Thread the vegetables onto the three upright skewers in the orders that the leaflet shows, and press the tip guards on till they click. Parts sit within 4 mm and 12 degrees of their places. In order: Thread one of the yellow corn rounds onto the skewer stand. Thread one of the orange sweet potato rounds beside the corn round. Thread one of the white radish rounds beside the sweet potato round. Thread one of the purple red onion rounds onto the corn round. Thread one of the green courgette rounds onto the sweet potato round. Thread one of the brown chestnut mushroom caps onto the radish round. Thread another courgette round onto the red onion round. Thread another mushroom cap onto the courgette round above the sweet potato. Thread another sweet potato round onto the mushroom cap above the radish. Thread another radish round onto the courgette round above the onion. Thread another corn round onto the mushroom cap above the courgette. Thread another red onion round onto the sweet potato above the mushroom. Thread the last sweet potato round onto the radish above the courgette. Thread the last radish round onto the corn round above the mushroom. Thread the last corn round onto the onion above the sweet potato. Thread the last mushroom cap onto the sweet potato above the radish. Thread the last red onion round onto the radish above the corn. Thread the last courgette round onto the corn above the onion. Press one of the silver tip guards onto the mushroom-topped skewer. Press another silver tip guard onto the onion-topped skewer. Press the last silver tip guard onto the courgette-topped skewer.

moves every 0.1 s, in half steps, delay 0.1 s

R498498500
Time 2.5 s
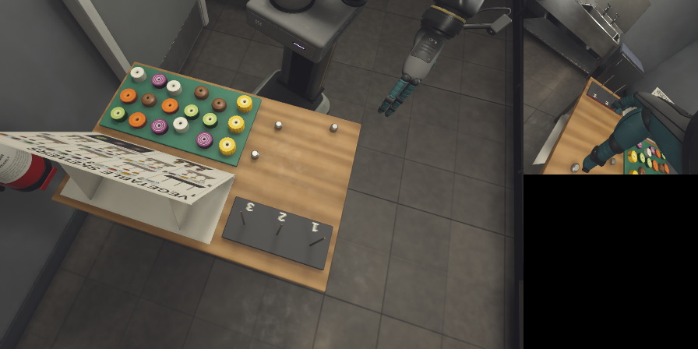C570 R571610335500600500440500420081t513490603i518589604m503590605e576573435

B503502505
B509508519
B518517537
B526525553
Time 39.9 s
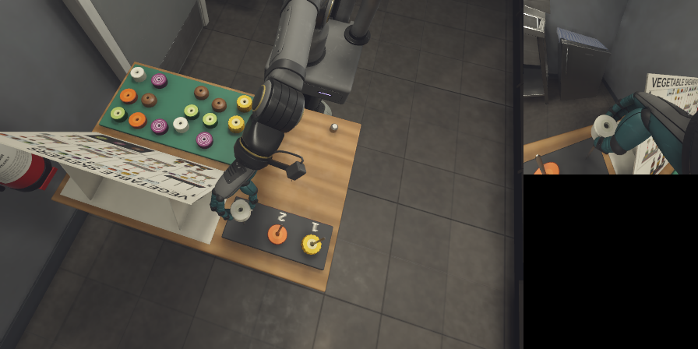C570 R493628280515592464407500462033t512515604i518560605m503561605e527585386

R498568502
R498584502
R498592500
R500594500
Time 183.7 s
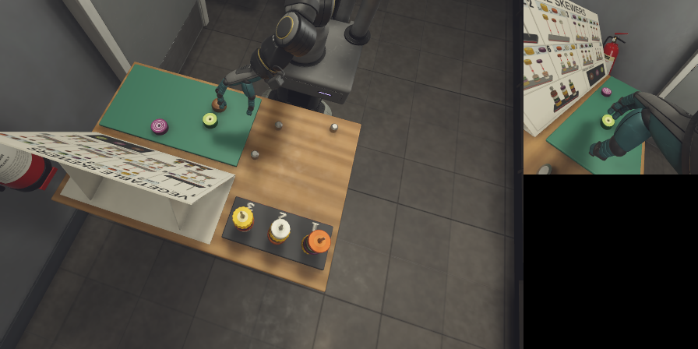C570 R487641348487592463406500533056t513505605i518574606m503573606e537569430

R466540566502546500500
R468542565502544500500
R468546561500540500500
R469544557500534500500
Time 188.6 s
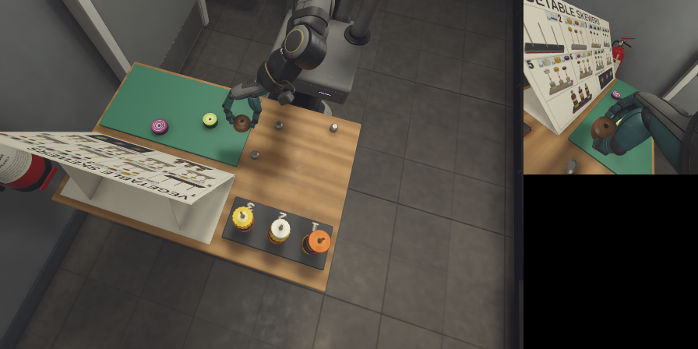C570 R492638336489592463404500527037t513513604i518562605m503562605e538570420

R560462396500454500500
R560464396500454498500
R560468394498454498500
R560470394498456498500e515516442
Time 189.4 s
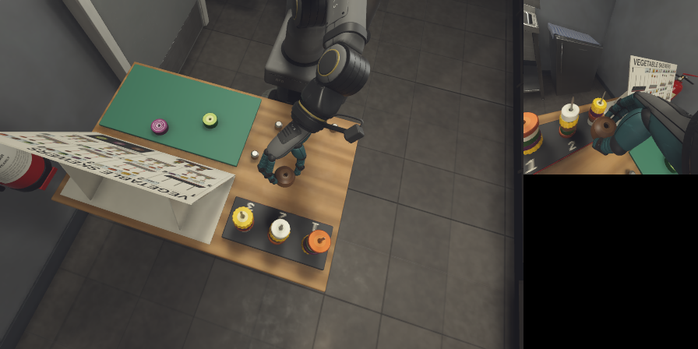C570 R515626298511592463404500472037t513513604i518562605m503562605e541575401

R560490394498456498500
R555494402498464498500
R546498415498472498500t502515498i499491499m501493499
R534502436498484500500
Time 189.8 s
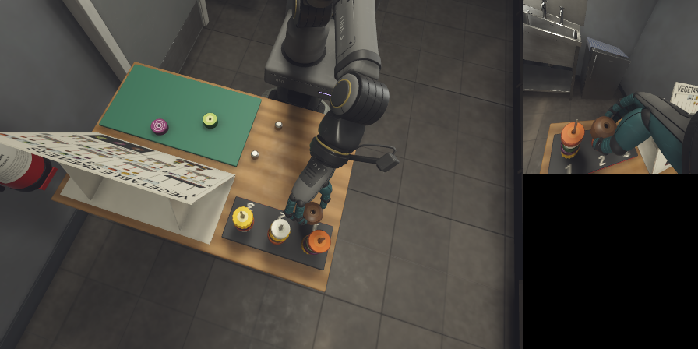C570 R528623276522592468417500444037t513513604i518562605m503562605e541583387

R522502460498492500500
R510502479
hold
R498500498
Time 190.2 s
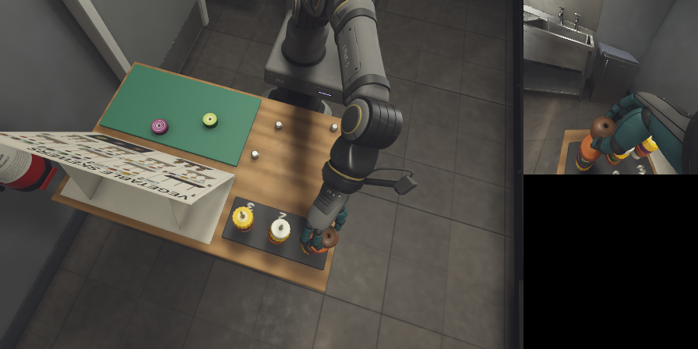C570 R533624268524592470422500438037t514513605i518561606m503562606e541591378

hold
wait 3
R498498502
hold
hold
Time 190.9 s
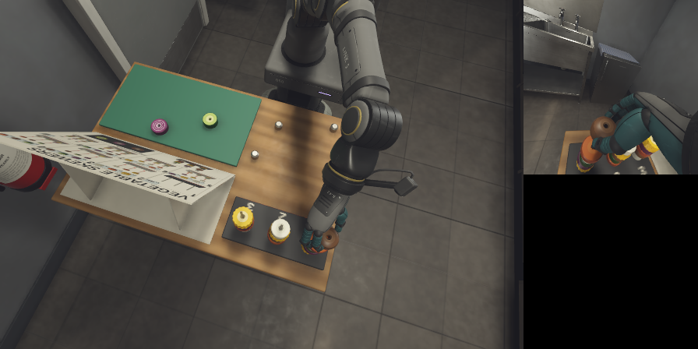C570 R533624267524592469422500438037t514513605i518561606m503562606e541591378

hold
R498508502
R500516502
R500524502t500515498i499492498m501494498
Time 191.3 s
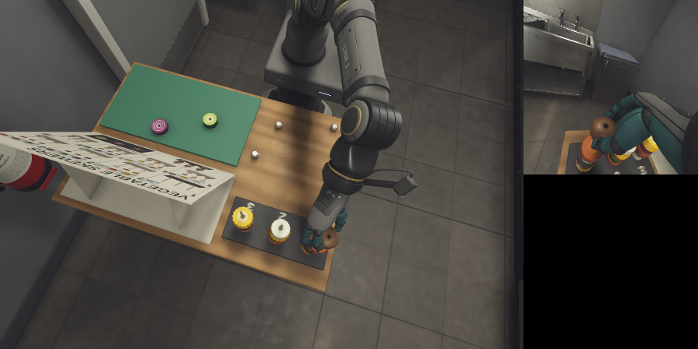C570 R533624267524592469422500438037t514513605i518561606m503562606e541591378

R500526500
R498530500
R498534500
R498540500
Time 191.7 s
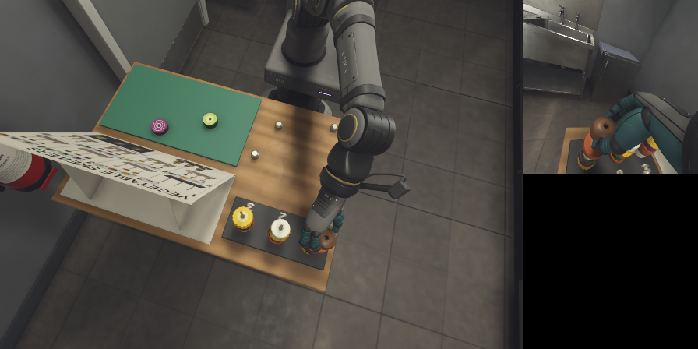C570 R533629267524592469422500438037t513512605i518561605m504562606e541591379

R498544500
R498542500
R498534502t500512498i500494499m500496499
R498520502t500504500i500498500m500498500
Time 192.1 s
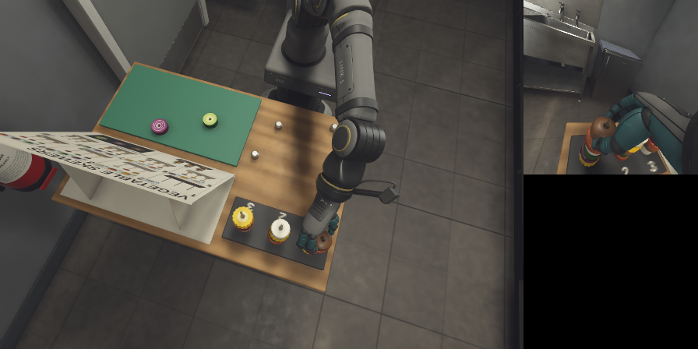C570 R533637267524592469422500438037t513512605i518561605m504562606e542591379

Rt500499500i500501500m500501500
R498502500t500499500i500501500m500501500
Rt500499500i500502500m500502500
Rt500498500i500502500m500502500
Rt500495500i499507500m500507500
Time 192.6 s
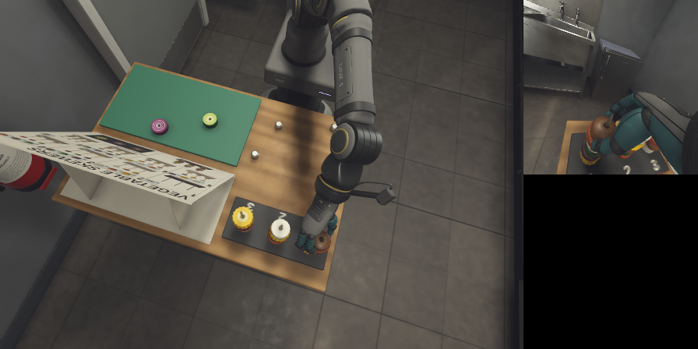C570 R533639267524592469422500438041t513510605i518563606m504563606e542591378

Rt500491499i500511499m500510499
Rt499495499i500508499m500508499
R498494500t499499500i500504500
R496476504
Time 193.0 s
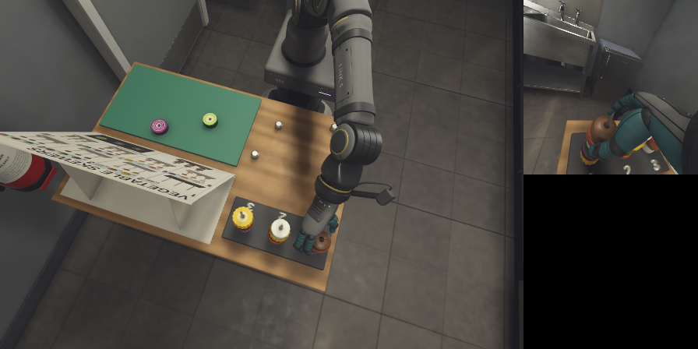C570 R533639267524592469422500438057t513503604i518573605m504573605e542591378

R497456514
R505444548t500501500
R508450584t500499500i500501500m500501500
R482466606t500499500
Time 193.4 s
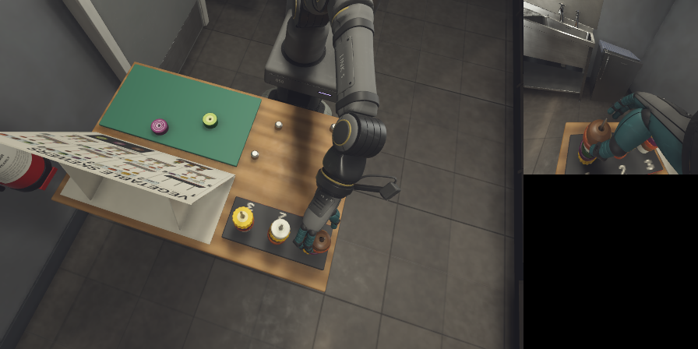C570 R533635269524592469422500438057t513504605i518574606m503574605e542588381

R446482606
R409496593
R391502579
R380506568
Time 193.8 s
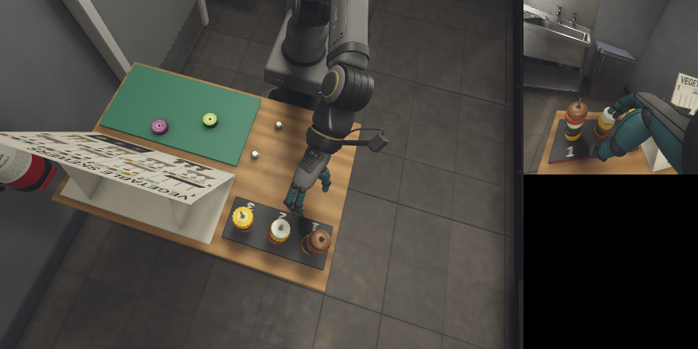C570 R527629288524592468422499438059t512504605i518575606m503575605e540576399

R377508560
R377512558502502500500
R377512558
R377516560
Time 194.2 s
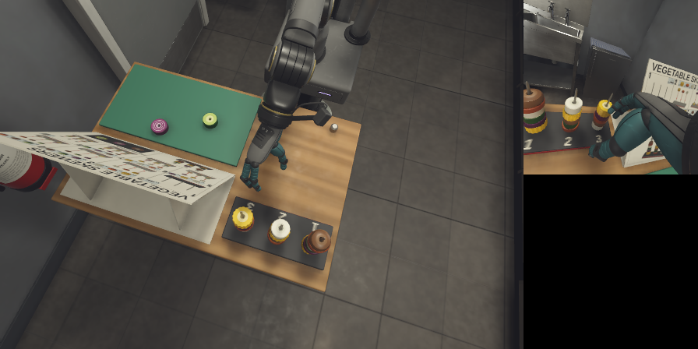C570 R508630299524592469422499438059t512504605i518575605m503575605e535573407

R379516562
R382522566
R386524567
R388528573
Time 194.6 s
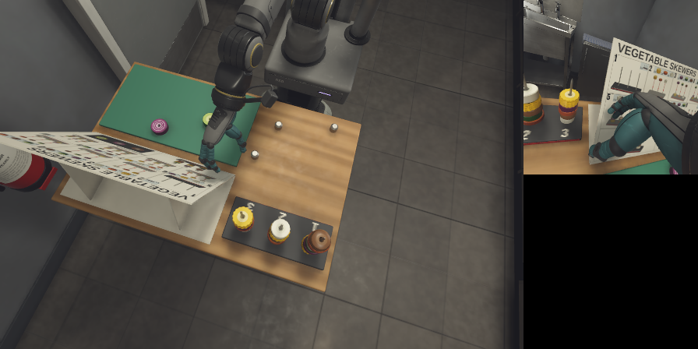C570 R484633311524592469421500439059t512504605i518575605m503575605e530572409

R391532577
R395536580
R399540580500502500500
R401542582
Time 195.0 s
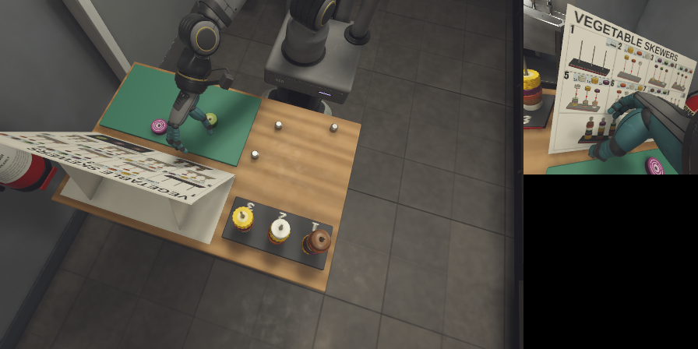C570 R466638323524592469421500439059t512504605i518575605m503575605e524573411

R401544582
R399546580
R403548576
R410546567
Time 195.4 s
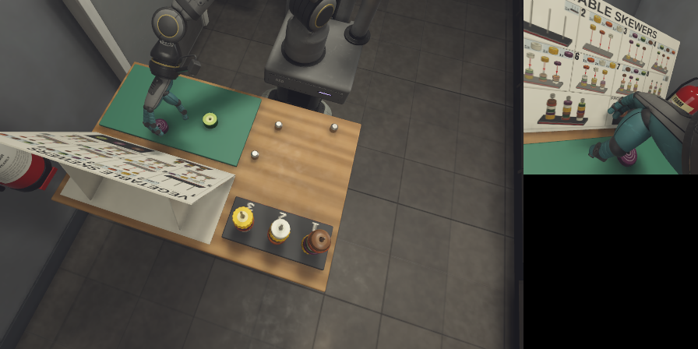C570 R449646338524592469420500439059t512504605i518575605m503575605e516576411

R421540556
R441532538
R462522524
R481510510
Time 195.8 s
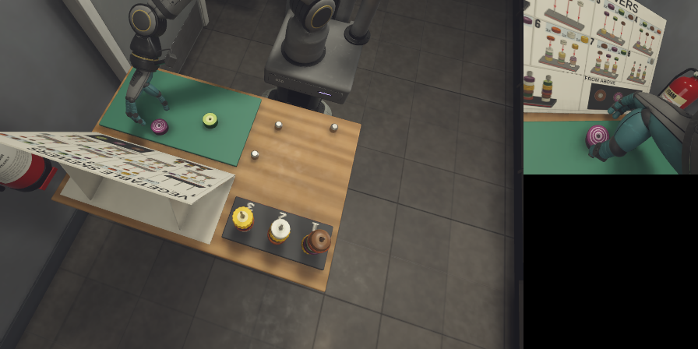C570 R432655351524592469421500439059t512504605i518575605m503575605e505581412

hold
hold
hold
hold
hold
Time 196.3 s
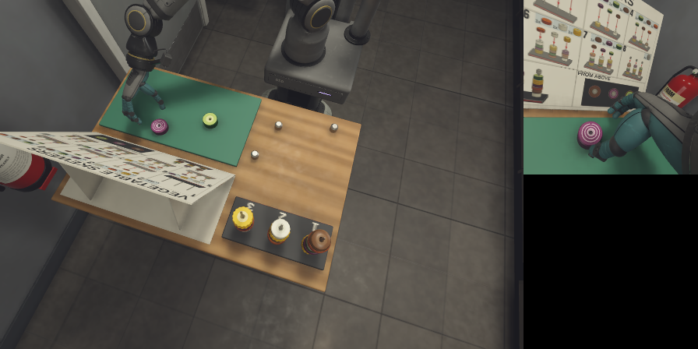C570 R429656352524592469420500439059t512504605i518575605m503575605e504582412

R502500498
hold
R502500498
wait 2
R505512491
R511524485
